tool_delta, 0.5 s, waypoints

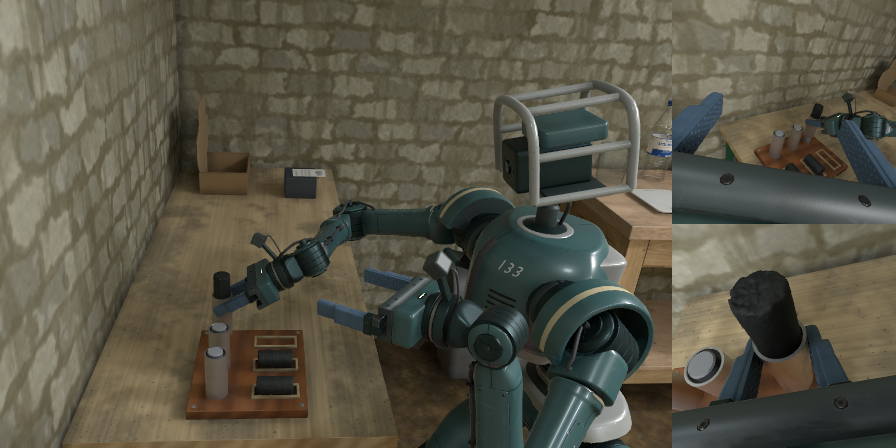R -198 664 1081, -87 48 -14, -15 1 99, 41. L 45 423 736, -83 7 55, 55 3 83, 110. Base. Camera 780, 2 40 92, 100 -6 0

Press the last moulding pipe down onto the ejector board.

R475500514500500500490 L500500500 B500500500
